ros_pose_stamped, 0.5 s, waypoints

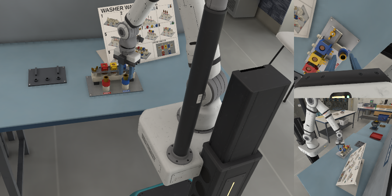R 418 168 84, 0 0 -100, -82 -57 0, 42. Base. Camera -607 564 893, 68 -34 -65, -38 -92 9
pose: {position: {x: 0.4183, y: 0.1679, z: 0.0838}, orientation: {x: -0.887, y: 0.462, z: -0.001, w: 0.000}}
gripper: {position: 0.0420}
base: {forward: 0.0000, left: 0.0000, turn_left: 0.000}

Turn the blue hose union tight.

pose: {position: {x: 0.4079, y: 0.1632, z: 0.1679}, orientation: {x: -0.887, y: 0.461, z: 0.000, w: 0.000}}
base: {forward: -0.0002, left: 0.0000, turn_left: 0.000}
